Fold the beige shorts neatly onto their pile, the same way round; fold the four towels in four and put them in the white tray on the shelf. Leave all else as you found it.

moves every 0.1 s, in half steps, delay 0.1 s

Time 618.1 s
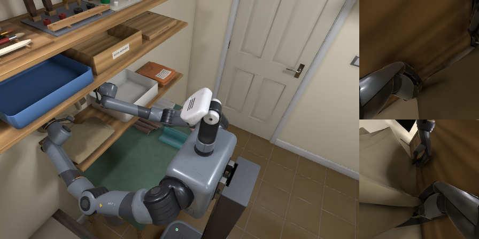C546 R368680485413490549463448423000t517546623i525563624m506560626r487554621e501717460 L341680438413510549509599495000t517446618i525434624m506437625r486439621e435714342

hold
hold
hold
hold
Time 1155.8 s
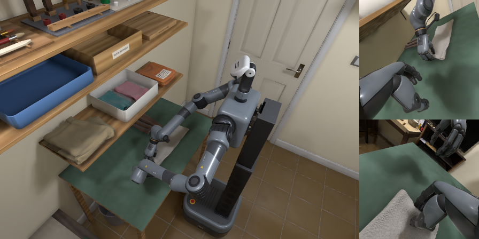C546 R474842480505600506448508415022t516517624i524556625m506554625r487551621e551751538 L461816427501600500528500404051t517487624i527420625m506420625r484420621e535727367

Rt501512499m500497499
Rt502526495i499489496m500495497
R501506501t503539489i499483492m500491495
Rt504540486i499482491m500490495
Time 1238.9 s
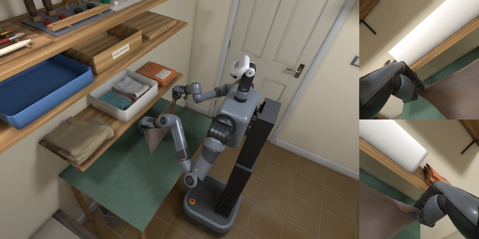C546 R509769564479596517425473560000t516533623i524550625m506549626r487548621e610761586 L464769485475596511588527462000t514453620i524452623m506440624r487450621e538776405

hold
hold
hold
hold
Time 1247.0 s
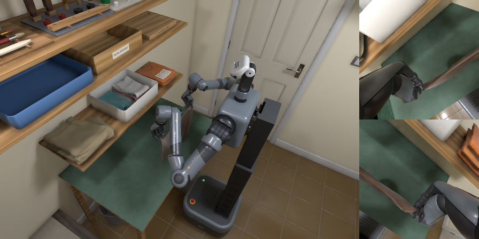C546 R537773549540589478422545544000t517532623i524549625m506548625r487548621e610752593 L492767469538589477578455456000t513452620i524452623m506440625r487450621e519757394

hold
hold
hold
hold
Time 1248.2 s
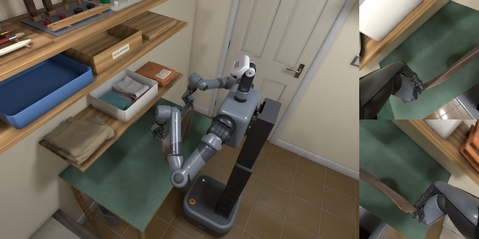C546 R538773549541588477423547543000t517532623i524549625m506548625r487548621e610751594 L493767469540589477577454456000t513452620i524452623m506440625r487450621e519755393

hold
hold
hold
hold
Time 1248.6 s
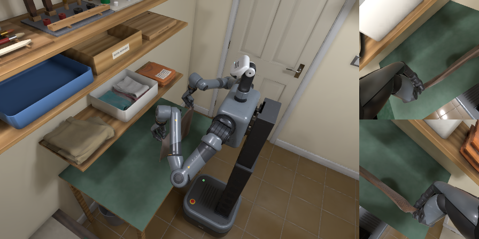C546 R538773549541588477423547543000t517532623i524549625m506548625r487548621e610751594 L493767469540589477577454456000t513452620i524452623m506440625r487450621e519755393

hold
hold
hold
hold
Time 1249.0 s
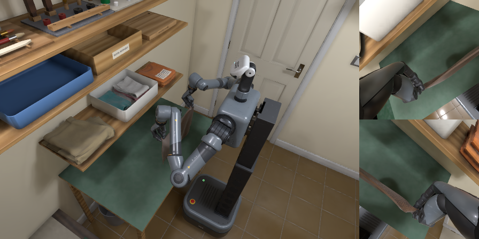C546 R538773549541588477423547543000t517532623i524549625m506548625r487548621e610751594 L493767469540589477577454456000t513452620i524452623m506440625r487450621e519755393

hold
hold
hold
hold
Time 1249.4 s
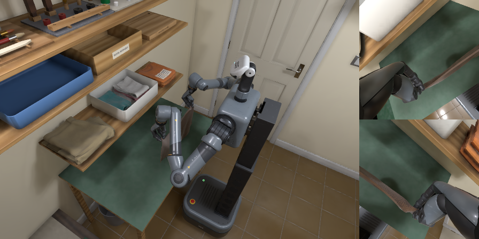C546 R538773549541588477423547543000t517532623i524549625m506548625r487548621e610751594 L493767469540589477577454456000t513452620i524452623m506440625r487450621e519755393

hold
hold
hold
hold
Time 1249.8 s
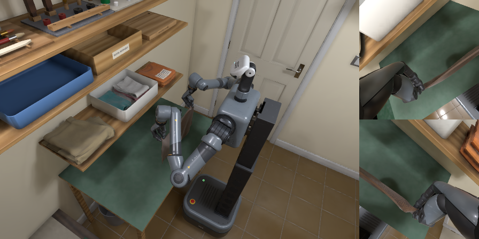C546 R538773549541588477423547543000t517532623i524549625m506548625r487548621e610751594 L493767469540589477577454456000t513452620i524452623m506440625r487450621e519755393

hold
hold
hold
hold
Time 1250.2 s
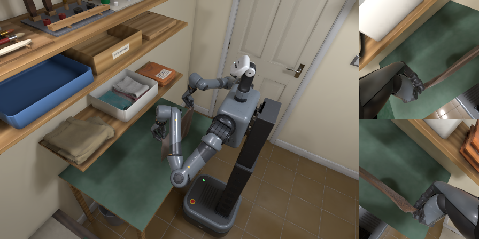C546 R538773549541588477423547543000t517532623i524549625m506548625r487548621e610751594 L493767469540589477577454456000t513452620i524452623m506440625r487450621e519755393

hold
hold
hold
hold
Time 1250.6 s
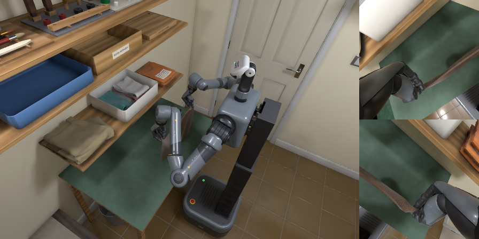C546 R538773549541588477423547543000t517532623i524549625m506548625r487548621e610751594 L493767469540589477577454456000t513452620i524452623m506440625r487450621e519755393

hold
hold
hold
hold
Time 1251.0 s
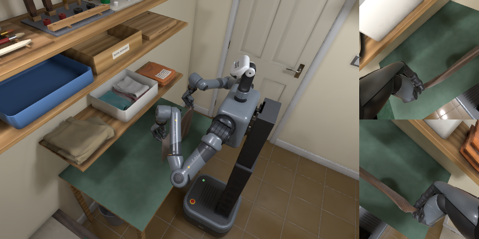C546 R538773549541588477423547543000t517532623i524549625m506548625r487548621e610751594 L493767469540589477577454456000t513452620i524452623m506440625r487450621e519755393

hold
hold
hold
hold
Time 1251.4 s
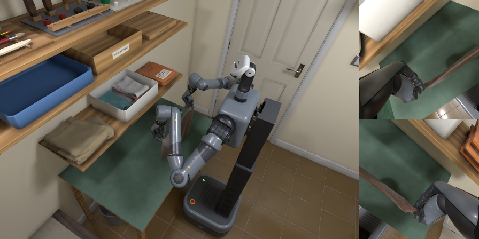C546 R538773549541588477423547543000t517532623i524549625m506548625r487548621e610751594 L493767469540589477577454456000t513452620i524452623m506440625r487450621e519755393

hold
hold
hold
hold
hold
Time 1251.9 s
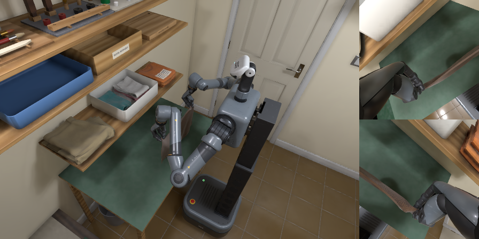C546 R538773549541588477423547543000t517532623i524549625m506548625r487548621e610751594 L493767469540589477577454456000t513452620i524452623m506440625r487450621e519755393

hold
hold
hold
hold
hold
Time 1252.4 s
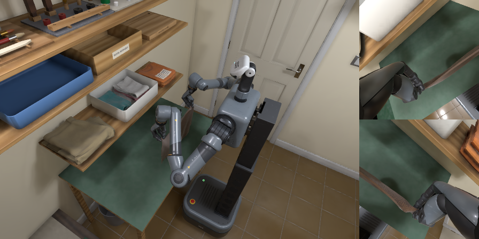C546 R538773549541588477423547543000t517532623i524549625m506548625r487548621e610751594 L493767469540589477577454456000t513452620i524452623m506440625r487450621e519755393

hold
hold
hold
R497518500503500503500e510488507 L496516501503500503500e506490483
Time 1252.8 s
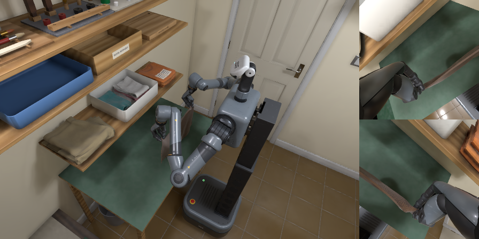C546 R538773549541588477423547543000t517532623i524549625m506548625r487548621e610751594 L493767469540589477577454456000t513452620i524452623m506440625r487450621e519755393

R493534501503500506500e516478515 L491532505504498504500e508478468
R489534505504500507500e515484510 L489534505505498506500e505470468
R486526508504500510500 L486526508507500507500e504470472
R478518512507500513500 L478518512509500513500e505482482
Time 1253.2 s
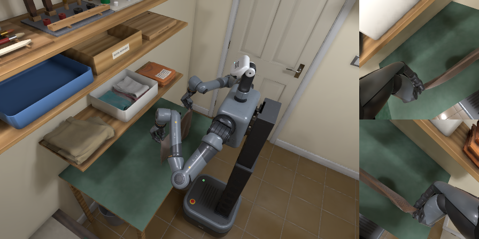C546 R536779549537591479421542545000t517532623i524549625m506548625r487548621e612748596 L491773470537591479579458456000t513452620i524452623m506440625r487450621e519751388

R473512515509500516500 L473512515509500516500e505496490
R470508517509500519500 L470510517511500517500
R467506520509500519500e504512493 L467506520511500517500
R467508520511500517500e503514492 L467506520511500517500e508518509
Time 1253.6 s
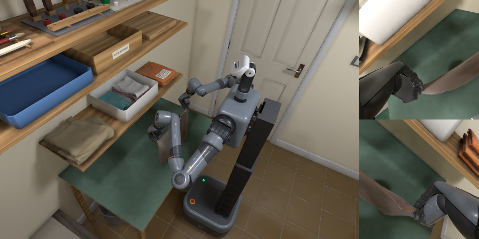C546 R529782553526595485417530547000t517532623i524549625m506549625r487548621e613748596 L484776473526595486583470453000t513452620i524452623m506440625r487450621e520749386

R468506519511500517500 L467506520511498517500e510520507
R468506519511502517500 L468506519511498517500e508512503
R470504517508502517500 L470504517509500519500e506508500
R470504517509502519500 L470504517509500519500
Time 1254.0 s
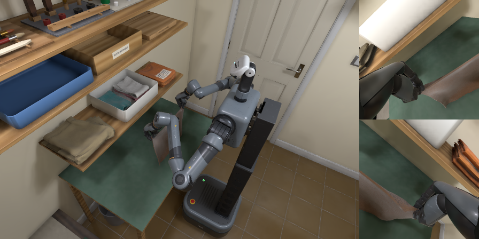C546 R522783557514599492414516549000t516532623i524550625m506549625r487548621e613750595 L476777478514599493586484452000t513452620i524452623m506440625r487450621e521752388

R471508516511502517500 L470506517509500516500
R471510516508502514500 L470510517509500513500
R471512516507502513500 L470512517508500512500
R473514515507502513500 L471516516507500513500
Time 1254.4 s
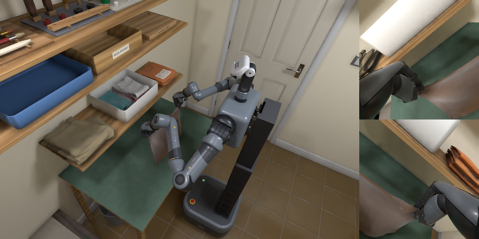C546 R515785561502600499414503551000t516533623i524550625m506549626r487548621e613751594 L469779482503600499587497451000t513452620i524452623m506440625r487450621e522754388

R475516515508502512500 L473518517507500513500
R478516515507502510500 L474520516507500510500
R477516513504500510500 L471520516507500510500
R478518512505500509500 L473522515507500510500
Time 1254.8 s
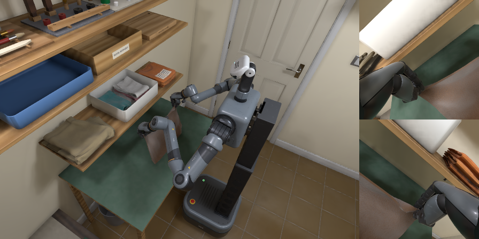C546 R509788565495600504415494552000t516533623i524550625m506549626r487548621e613753593 L463783485495600504587506451000t513452620i524452623m506440625r487450621e522756390

R478520512505502509500 L474524516505500509500
R480520511505502509500 L475524515504498507500
R481522512505502509500 L475526515505500509500
R483522511504502507500 L477528513505500509500
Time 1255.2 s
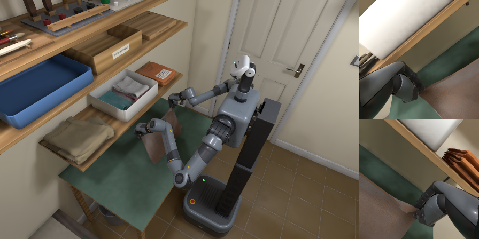C546 R504793567489599507416486553000t516533623i524550625m506549626r487548621e612755591 L457788489489599507587513452000t513452620i524452623m506440625r487450621e523759393

R483522511504500507500 L478528512504500507500
R483524511504500507500 L478528512504500507500
R481526509504502507500 L478530512504500507500
R483528508504502507500e495508494 L481532512504500507500
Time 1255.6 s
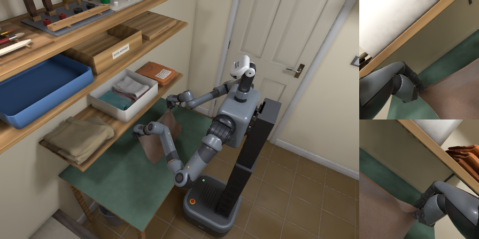C546 R500798570484598510417481553000t516533623i524550625m506549626r487548621e611757590 L452794492483598510586519452000t513452620i524452623m506440625r487450621e524762396

R486528508504502507500 L481532512504500507500
R487528509504502507500 L483532511504500507500
R488530508504500507500 L484532509505500506500
R490530507 L486534508504500504500
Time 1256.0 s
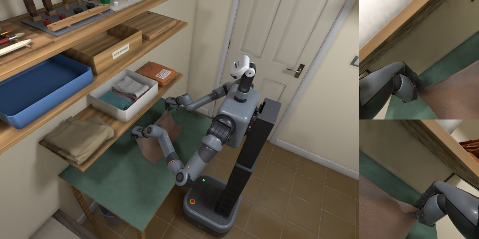C546 R496804571479597514419475553000t516533623i524550625m506549626r487548621e610759588 L448801494479597512584525452000t513452620i524452623m506440625r487450621e525766399

R491530505 L486536508
R490532504501500501500 L487536507500498503500
R493532504503500503500 L489534505
R497520503 L494522505501500501500
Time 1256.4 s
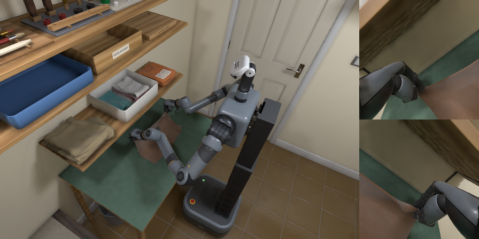C546 R494811573478596515419473553000t516533623i524550625m506549626r487548621e609762586 L445809496477596513584527453000t513452620i524452623m506440625r487450621e526769403

hold
R500498500
hold
hold
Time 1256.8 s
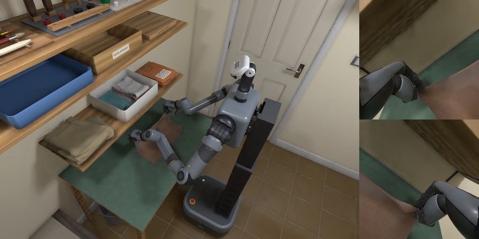C546 R494813573477596515420472553000t516533623i524550625m506549626r487548621e609763585 L444811496477596514584527453000t513452620i524452623m506440625r487450621e527770404

hold
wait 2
R510504493495500494500 L513504491496500493500e493488490
R522508488489500485500 L525510485492500486500e489482483
R526510487488500481500 L530512483489500483500e489484485
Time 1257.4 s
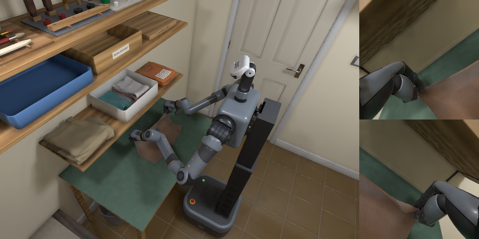C546 R495813572479597514419474553000t516533623i524550625m506549626r487548621e609763585 L445812496479597513585525453000t513452620i524452623m506440625r487450621e527769403

R526510487488502481500 L530512483488502481500
R526512487488502481500 L529512484488502481500
R523512487489500483500 L526512484489500483500
R514506492493500490500 L517508489493500490500
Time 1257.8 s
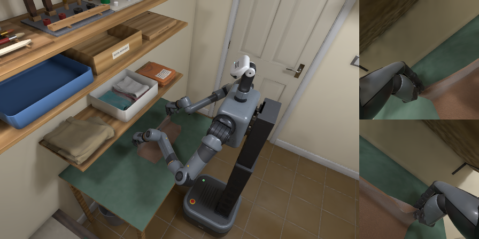C546 R501816569492600505417491555000t516533623i524550625m506549626r487548621e610762586 L452815492492600505587510451000t513452620i524452623m506440625r487450621e525766400

hold
L500500500499500499500
hold
hold
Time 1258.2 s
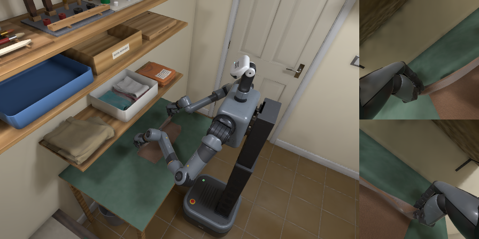C546 R503816568496600502417496556000t516533623i524550625m506549626r487548621e610761586 L454816490496600502587504451000t513452620i524452623m506440625r487450621e524765400

hold
hold
hold
R511506495500498500500e507494504 L514506495
R523512492 L527514488
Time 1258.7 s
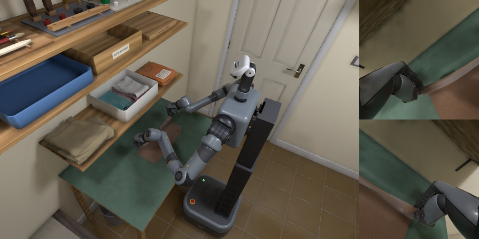C546 R503816568496600502417496556000t516533623i524550625m506549626r487548621e610761586 L454816490496600502587504451000t513452620i524452623m506440625r487450621e524765400

R529514490500498500500 L533518486501500501500
R529514490501498501500 L533518486
R529518490 L532520487
R526520490500496500500 L529520487
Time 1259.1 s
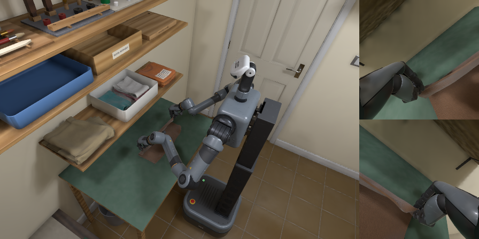C546 R509820566496600503416495554000t516533623i524550625m506549626r487548621e614761586 L461819487496600502587505451000t513452620i524452623m506440625r487450621e529766397

R524522491 L527522488
R524522491 L530522488
R526522490500498500500 L530522488
R524522491 L529522487501500501500
